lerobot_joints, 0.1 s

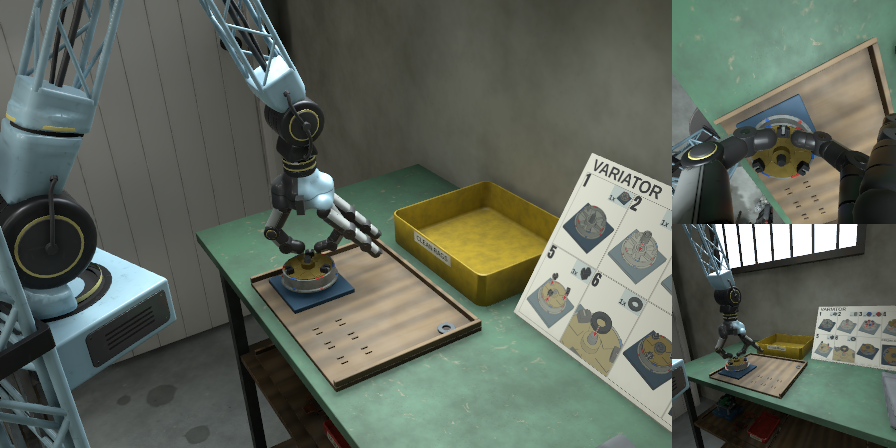R joints 15 22 0 135 10 21 29, 504 -102 69, 5 5 -100, 59 -81 -1, 16, tips 0 -21 158, 30 125 157, 0 18 161, -30 125 157. Torso joints 465. Camera -338 -911 759, 66 58 -48, 62 -78 -9
{"j1.pos": 15.2, "j2.pos": 21.7, "j3.pos": 0.0, "j4.pos": 135.3, "j5.pos": 10.1, "j6.pos": 21.2, "j7.pos": 29.2, "grip.pos": 10, "thumb_x.pos": 0.0, "thumb_y.pos": -20.8, "thumb_z.pos": 158.2, "index_x.pos": 30.3, "index_y.pos": 124.6, "index_z.pos": 157.1, "middle_x.pos": 0.0, "middle_y.pos": 18.4, "middle_z.pos": 160.6, "ring_x.pos": -30.3, "ring_y.pos": 124.9, "ring_z.pos": 156.8, "t1.pos": 464.7}

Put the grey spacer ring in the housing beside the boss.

{"j1.pos": 15.4, "j2.pos": 19.4, "j3.pos": -0.1, "j4.pos": 135.1, "j5.pos": 9.2, "j6.pos": 23.6, "j7.pos": 29.9, "grip.pos": 10, "thumb_x.pos": 0.0, "thumb_y.pos": -21.4, "thumb_z.pos": 158.2, "index_x.pos": 30.3, "index_y.pos": 124.6, "index_z.pos": 157.1, "middle_x.pos": 0.0, "middle_y.pos": 19.1, "middle_z.pos": 160.5, "ring_x.pos": -30.3, "ring_y.pos": 124.8, "ring_z.pos": 156.9, "t1.pos": 465.4}
